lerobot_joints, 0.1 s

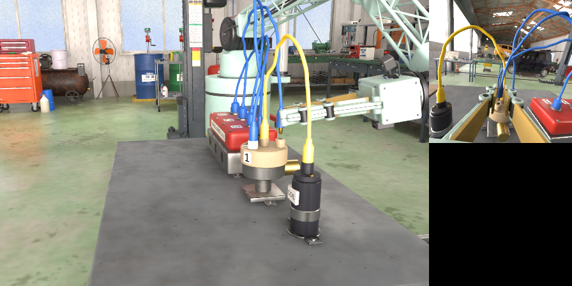R joints -11 72 58 -68 99 -46, 970 -131 180, -17 -97 -17, -98 18 0, 16. Torso joints 146. Camera 1737 -433 331, -95 18 -25, 19 98 -1
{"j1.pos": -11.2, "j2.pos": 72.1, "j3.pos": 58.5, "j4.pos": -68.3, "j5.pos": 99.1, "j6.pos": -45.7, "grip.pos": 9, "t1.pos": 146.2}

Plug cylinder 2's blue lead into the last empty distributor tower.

{"j1.pos": -11.2, "j2.pos": 73.0, "j3.pos": 58.2, "j4.pos": -68.6, "j5.pos": 99.4, "j6.pos": -45.6, "grip.pos": 0, "t1.pos": 146.1}
